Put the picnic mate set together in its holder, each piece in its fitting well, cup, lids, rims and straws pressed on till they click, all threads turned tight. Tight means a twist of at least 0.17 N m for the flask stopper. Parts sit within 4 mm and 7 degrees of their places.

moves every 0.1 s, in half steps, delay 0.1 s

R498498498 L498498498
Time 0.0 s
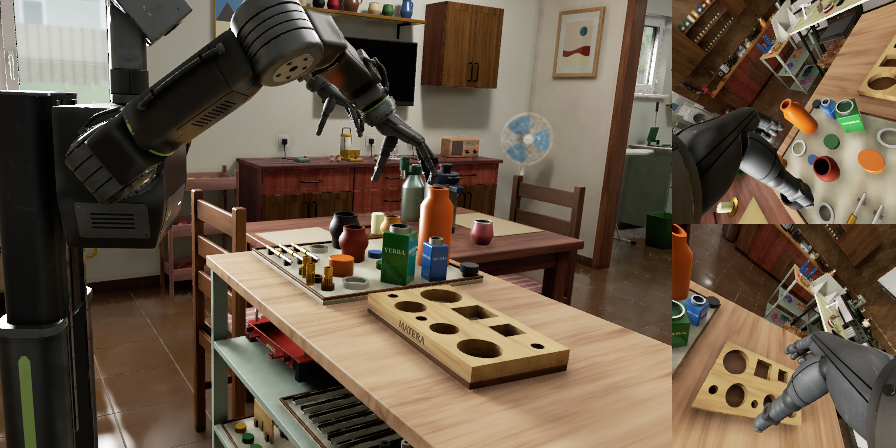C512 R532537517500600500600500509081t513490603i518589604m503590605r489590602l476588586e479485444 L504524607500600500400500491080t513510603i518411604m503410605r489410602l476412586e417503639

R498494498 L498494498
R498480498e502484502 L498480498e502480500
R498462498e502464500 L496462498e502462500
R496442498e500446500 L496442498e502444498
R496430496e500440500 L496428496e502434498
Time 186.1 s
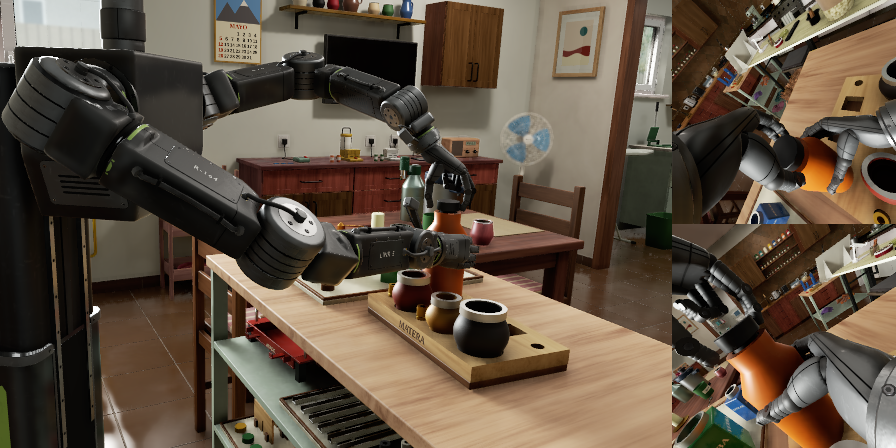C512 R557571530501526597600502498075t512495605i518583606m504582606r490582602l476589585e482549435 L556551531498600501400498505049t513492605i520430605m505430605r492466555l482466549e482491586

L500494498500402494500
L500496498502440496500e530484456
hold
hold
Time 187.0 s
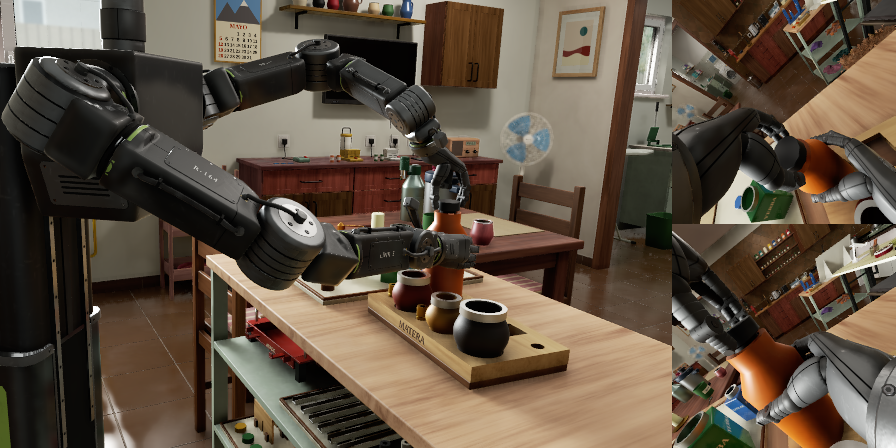C512 R557571530501526597600502498075t512495605i518583606m504582606r490582602l476589585e482549435 L557551531501600501415501447049t513491605i520430605m506430605r492466555l482467550e490486575

L498500498500502500500t500495500i500505500m500505500
Lt500496500i500499500m500499500
Lt500499500i500499500
L498498498500504500500t501487498i499507499m499507499r500500499
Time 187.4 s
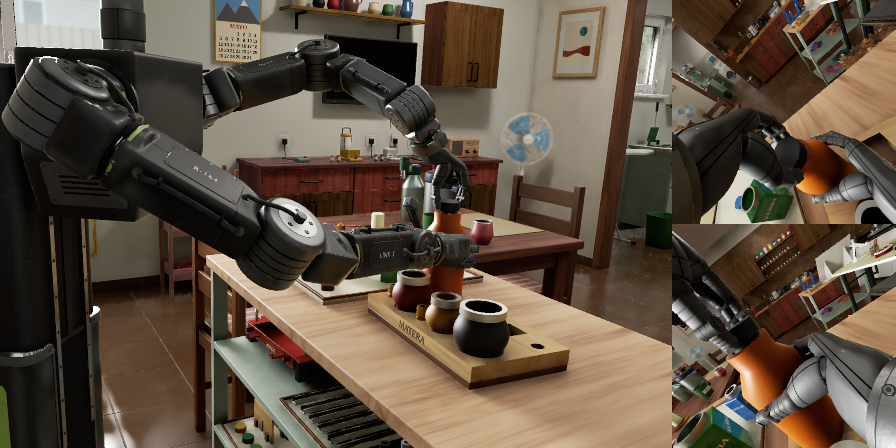C512 R557571530501526597600502498075t512495605i518582606m504582606r490582602l476589585e482549435 L557551531501600501415501447041t513487605i520434605m506434605r492466555l482467550e490486575

L498498498500510500500t502474493i498516498m499515497r500500497l500500498
L498498500500518500500t503463486i498522495m499520494
L496498500500528500500i498520495
L496498500500540500500t503463486i498521495m500519494r500500498l501500498
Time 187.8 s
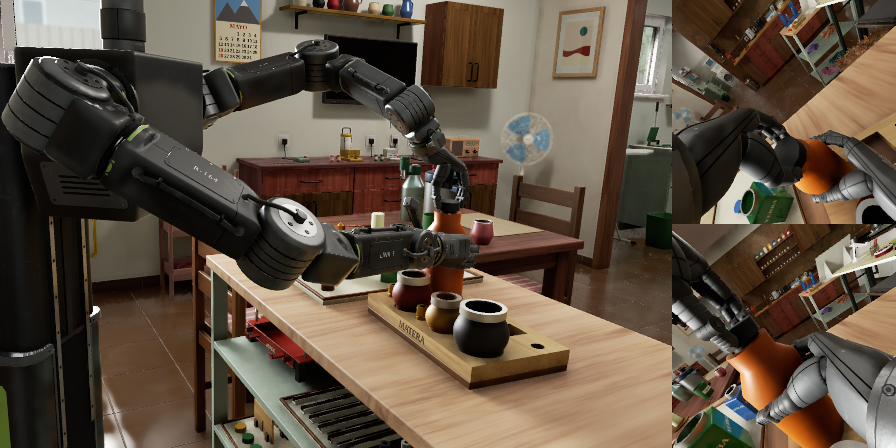C512 R557571530501526597600502498075t512495605i518583606m504582606r490582602l476589585e482549435 L557551531501600501413501451037t513484604i520435605m505435605r492466553l482467548e489487576

L496500498500554500500r500500498
L498500500500566502500r500500498l501500498e471510538
L496500500500578502500t503463485r500500498l500500498
L496500500500590502500e464532547
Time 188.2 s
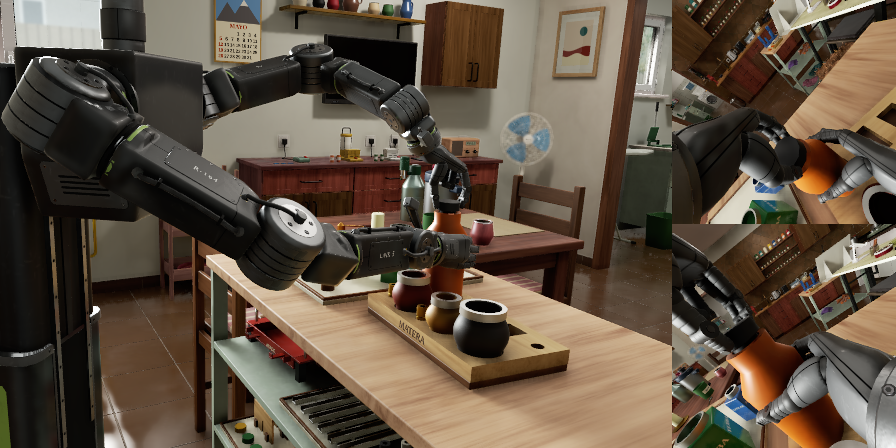C512 R557571530501526597600502498075t512495605i518582606m504582606r490582602l476589585e482549435 L557551531500600501402501478036t513484605i520435605m505435605r492466551l483467546e484488583

L496500500500598500500r499500498l500500498
L498500500500602500500
L498500500500602500500
L498500500500602500500m500520493r500499499l500499499
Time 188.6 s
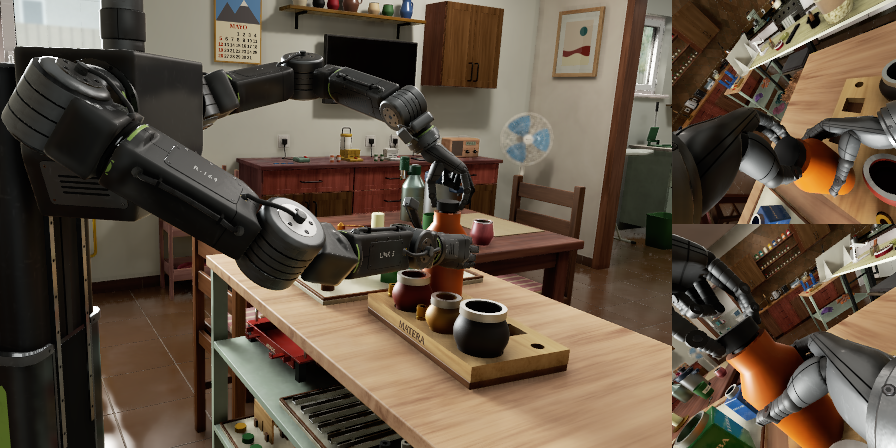C512 R557571530501526597600502498075t512495605i518582606m504582606r490582602l476589585e482549435 L556551531500600501402500522036t513484604i520435605m505435605r492466549l482467544e480493588

Rt497531501m500490500r499493501 L498500500500602500500
L498500500500602500500
L498500500500602502500
L498500500498604502500
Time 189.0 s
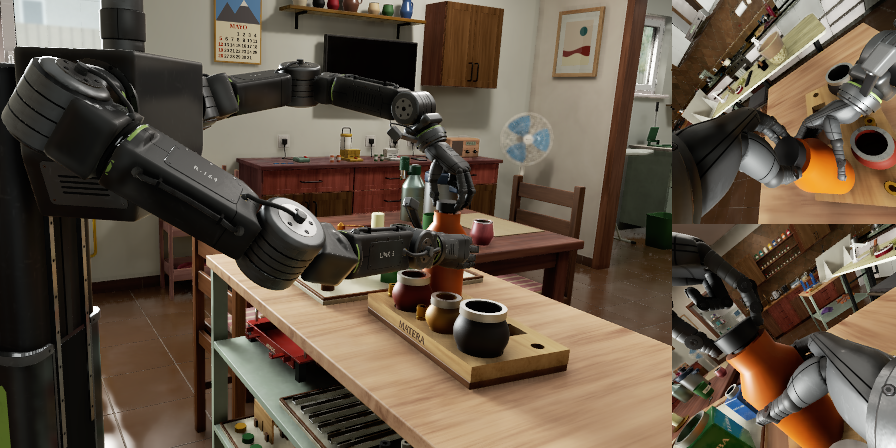C512 R557571530501526597600502498075t512495605i518582606m504582606r490582603l476589585e482549435 L556551532501600502431499573036t513484605i520435605m505435605r492465548l482466543e480498589

L498500500498604502500r500499499l500499499e547526460
L498500500498604502500
L498500500500604502500e561510435
L498500498500600502500
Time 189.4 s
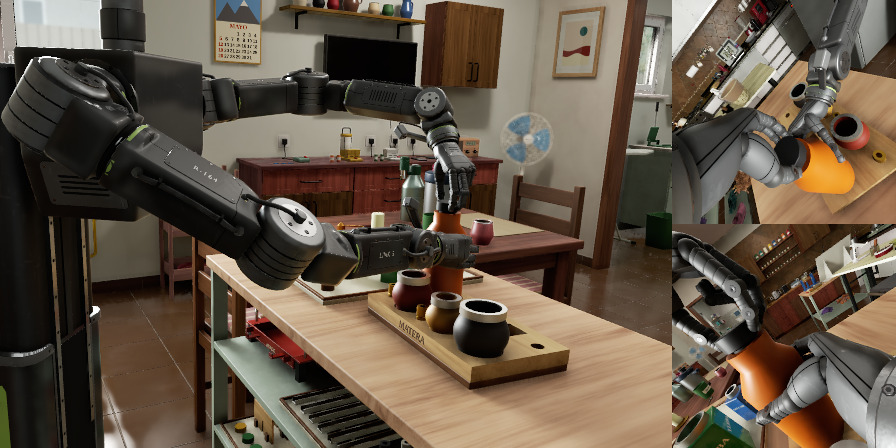C512 R557571531501526597600501498075t513495605i518582606m504582606r490582603l476589585e482549435 L557551532501600502472499596036t513484604i520435605m505435605r492465547l482465543e485501585

L498500498500574502500
L496500498500546502500
hold
hold
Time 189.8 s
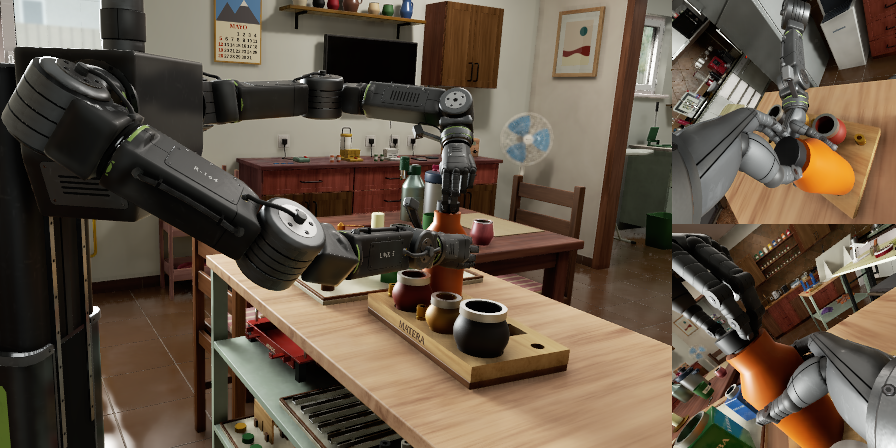C512 R557571531501526597600501498075t513495605i518582606m504582606r490582603l476589585e482549435 L557551532501600500516500599036t513484605i520435605m505435605r492465547l482465543e493503576

hold
hold
L498500498502498500500t503471491i498516497m500515496r500499500
Lt501490498i499506499m500505499r500499500
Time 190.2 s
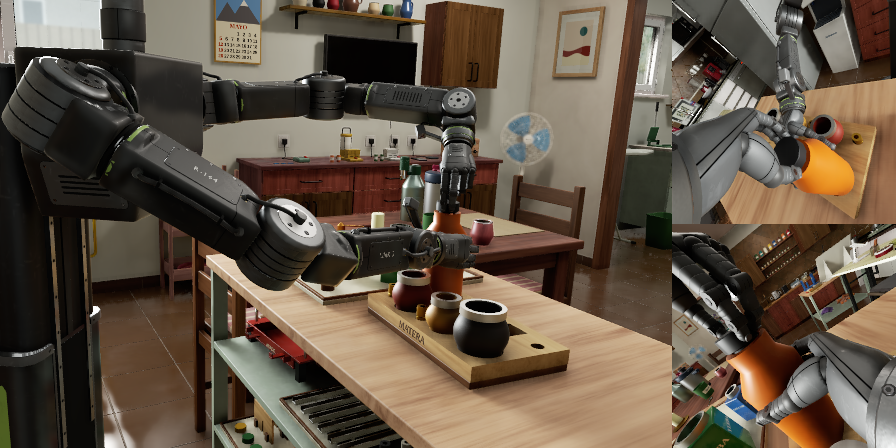C512 R557571531501526597600501498075t513495605i518582606m504582606r490582603l476589585e482549435 L557551532501600500518500598036t512484605i520435605m505435605r492465547l482465543e493503576

Lt500501500i500499500m500499500r500501500
L498500500502498500500t500501500i500499500r500501500
Lt500501500i500498500m500498500
L498498500500494500500t500501500i500498500m500498500
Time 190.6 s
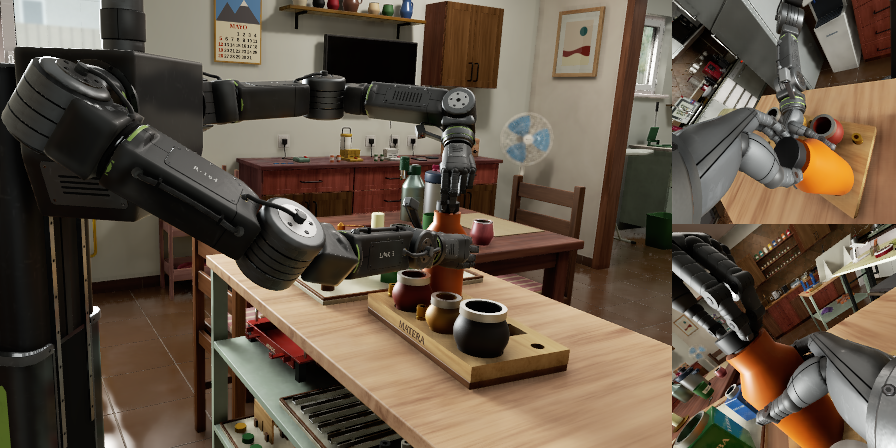C512 R557571531501526597600501498075t513495605i518582606m504582606r490582603l476589585e482549435 L557551532501600501517499599041t512487605i520433605m505433605r492465547l482465542e493503576

L498498498500478500500t500506499i500495500m500495500r500500501l500500501
L498498496500456500500t501507500i500492500m500492500r500501503l500501503
L498500496500426498500t501505500i500494500m500494500l500502505e458484549
L498500496500398498500i500499500m500499500r500501506l500501503
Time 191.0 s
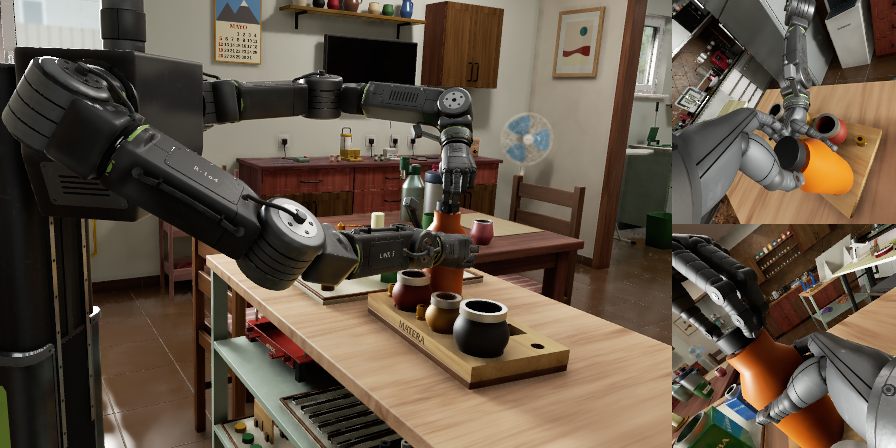C512 R557571531501526597600501498075t513495605i518582606m504582606r490582603l476589585e482549435 L557551532500600502499498600054t512493604i520426605m505426605r492466549l482466545e490502580

L496498496500380498500t500499500i500503500m500503500
L496496496498372498500i500504500m500504500l500500501
L496496496496368496500r500500502e455454533
L496496494496368496500r500500502e470462518
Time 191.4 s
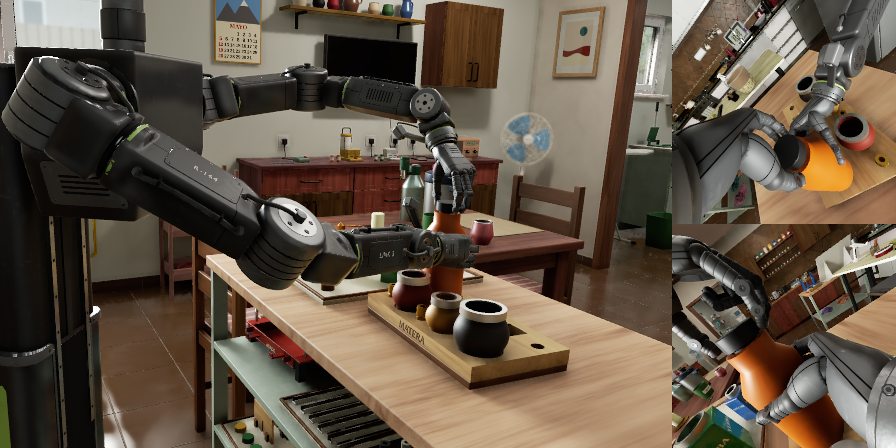C512 R557571531501526597600501498075t513495605i518582606m504582606r490582603l476589585e482549435 L557551532500600504446497584050t513492604i520429605m505429605r492466554l481467547e483498587

L496496494494366496500l501501503
L496496494496366494500
Rr501493501 L500496496496364494500
L502494496498364494500
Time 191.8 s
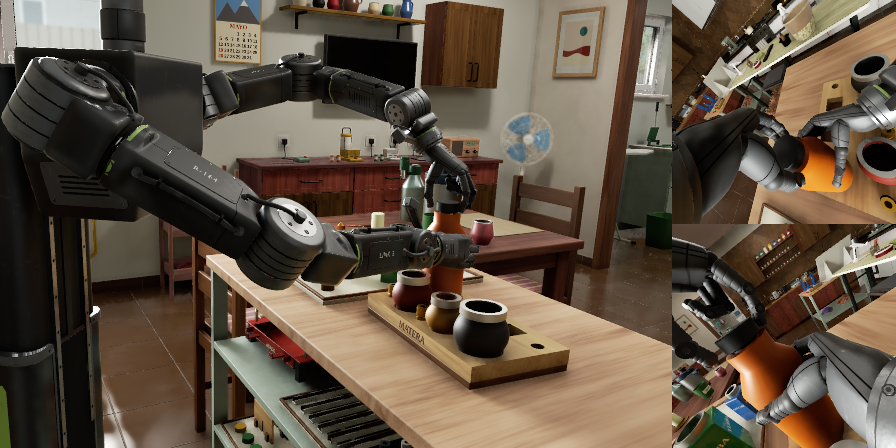C512 R557571531501526597600501498075t513495605i518582606m504582606r490582603l476589585e482549435 L556552532498600502405498531050t512492604i520430605m505429605r492466556l482468550e480493589

L502494498498364494500e554466432
L502494498500370494500
L500496498502402494500
hold
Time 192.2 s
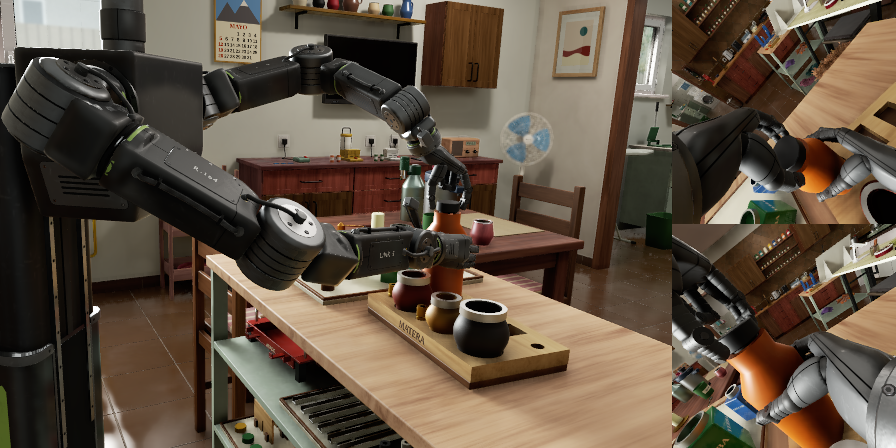C512 R557571530501526597600502498075t513495605i518582606m504582606r490582603l476589585e482549435 L556551531500600500407500463049t512492604i520430605m505429605r492466556l482468550e486488581

L498498500
hold
hold
hold
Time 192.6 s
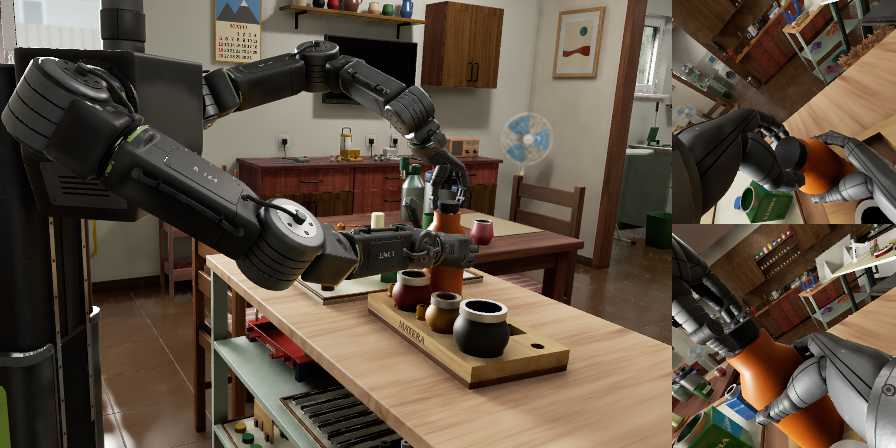C512 R557571530501526597600502498075t513495605i518582606m504582606r490582603l476589585e482549435 L556551531501600501415502447049t512492604i520430605m505429605r492466556l482468550e489487576

Lt500497500i500503500m500503500
Lt500495500i500505500m500505500
Lt500495500i500505500
L498500498500502500500t500495500i500505500m500505500
Lt500496500i500501500m500505500
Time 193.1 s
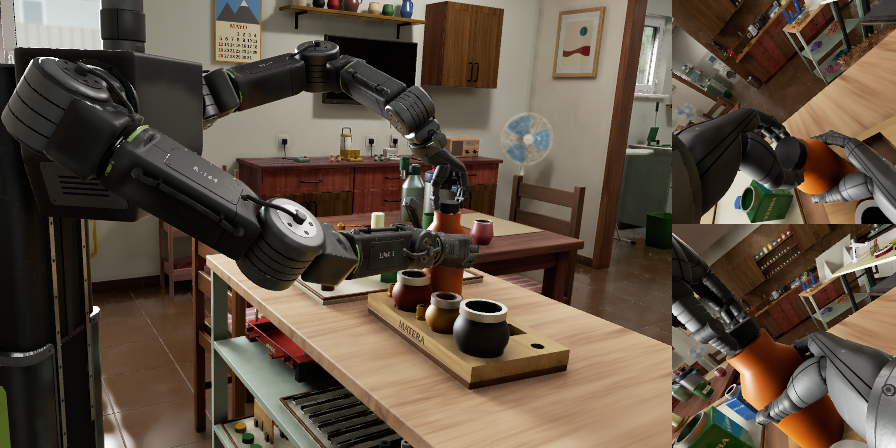C512 R557571530501526597600502498075t513495605i518582606m504582606r490582603l476589585e482549435 L557551531501600501415502447042t513488604i520433605m505433605r492466556l482468550e490487576

L498500498500504500500t500495500i500503500m500503500
L498498498500510500500t501480496i499510498m500509497r500500498l500499499
L498498498500518500500t503467489i498518496m500516494l501500498
L498498498500528500500t503468490m500515495r500500497e487500517
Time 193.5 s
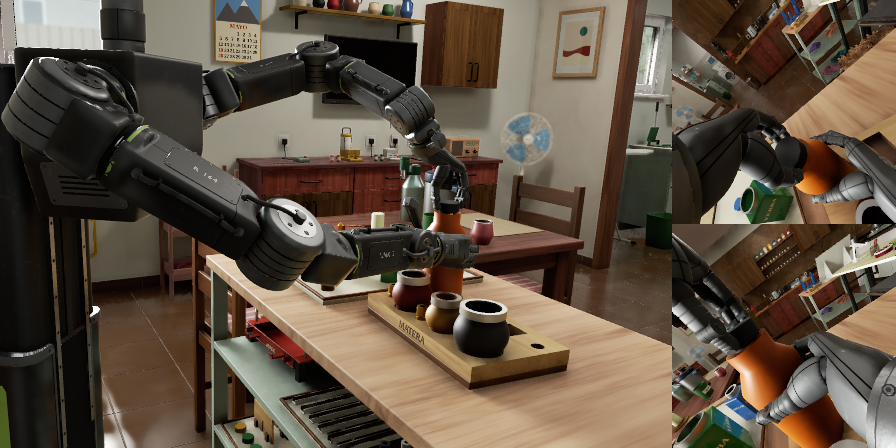C512 R557571530501526597600502498075t513495605i518582606m504582606r490582603l476589585e482549435 L557551531501600501414501449039t513486605i520435605m505435605r492466555l482468550e489487576

L498498500500540500500t503467489i498518496m500517495l501500498
L498498500500554500500i498519496r500500498l500500498
L498500500500566502500t503466488r500500498l500500498
L498500500500578502500t503465487m500518494r500500498l500500498e468530546
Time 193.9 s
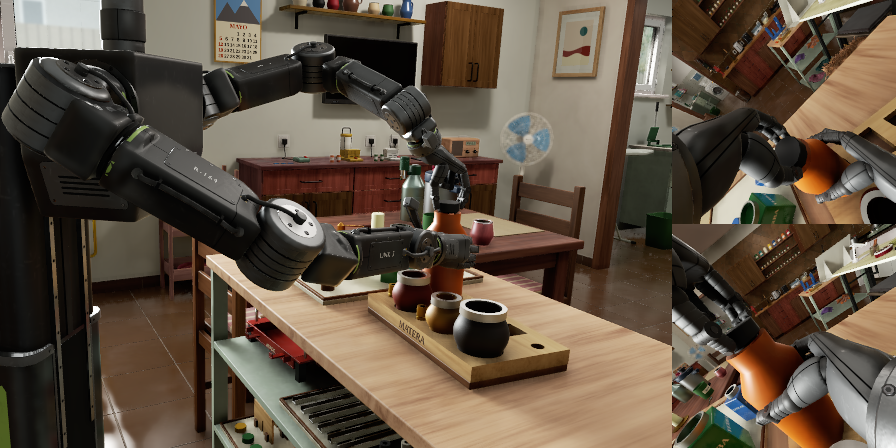C512 R557571530501526597600502498075t513495605i518582606m504582606r490582603l476589585e482549435 L557551531501600501405501469037t513485605i520435605m505436605r492466552l483467547e485488581

L498500498500590500500t503463485i498521494m500519493r500500498l500500498
L498500498500596500500r500500498
L498500500500600500500r500500498l500499498
L498500500500602500500i497520495r500499498
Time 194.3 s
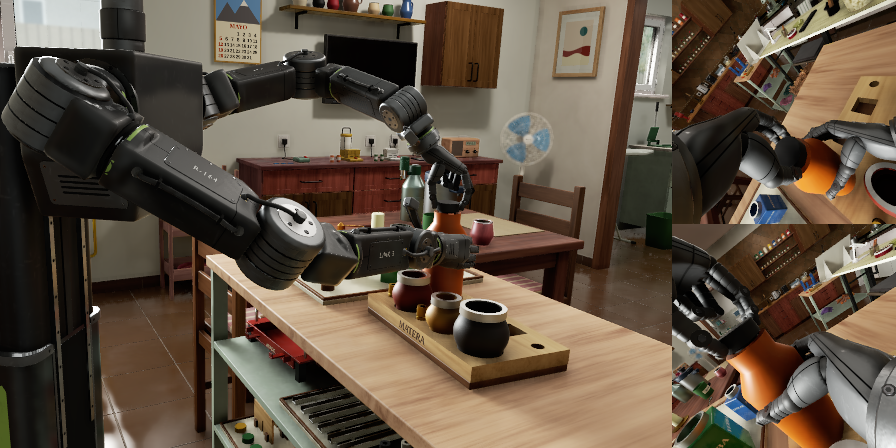C512 R557571530501526597600502498075t513495605i518582606m504582606r490582603l476589585e482549435 L557551531500600501401500515036t512484604i521436605m505436605r492467550l482467545e480493588

L500500500500602500500
L500500500500604500500
L500500500500602500500
L500500498500604500500t505463485r499499499l500499499
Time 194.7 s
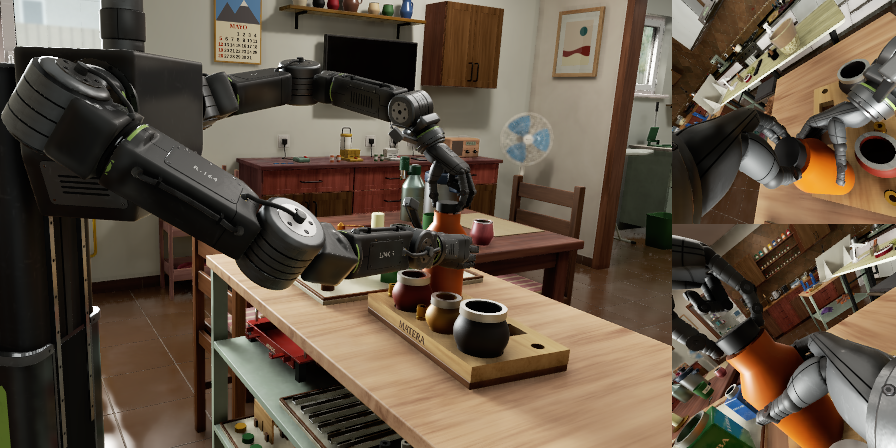C512 R557571530501526597600502498075t513495605i518582606m504582606r490582603l476589585e482549435 L557551532500600502418499558036t512485604i520436605m505436605r492466548l482466544e479496590

L498500498500604500500
L498500498500604502500e548524458
L498500498500604502500
L498500496500604502500e562508433
